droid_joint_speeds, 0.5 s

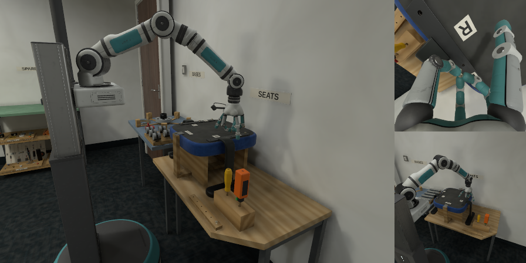R joints 26 58 73 2 50 -27, 646 -275 285, -1 3 -100, 100 0 -1, 6, tips 0 -11 132, 94 -31 143, 7 10 133, -6 8 132, -89 -29 145. Torso joints 830. Base. Camera -3 -1123 608, 45 84 -30, 88 -47 1

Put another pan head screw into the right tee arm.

[-0.02, 0.05, -0.04, 0.00, -0.01, 0.02, 1.00, 0.000, 0.000, 0.000, 0.000, 0.000, 0.000, 0.000, 0.000, 0.000, 0.000, 0.000, 0.000, 0.000, 0.000, 0.000, 0.000, 0.000, 0.000, 0.000]
